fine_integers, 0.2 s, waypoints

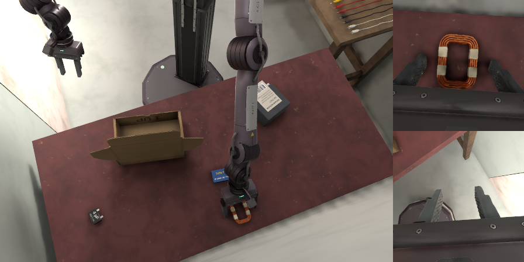R 460 -223 978, 36 11 -93, 31 -95 0, 50. L 617 530 837, 36 34 -87, 69 -73 0, 98. Base. Camera 812 407 1975, -33 -12 -94, -43 90 3
45966,-22269,97812,-29903,-4699,-5843,4957,61701,52960,83725,-26609,-10629,-7115,9792,0,0,0

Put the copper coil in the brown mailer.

46001,-22252,97801,-29936,-4523,-5778,4957,61668,52999,83712,-26536,-10728,-7141,9480,13,-4,2
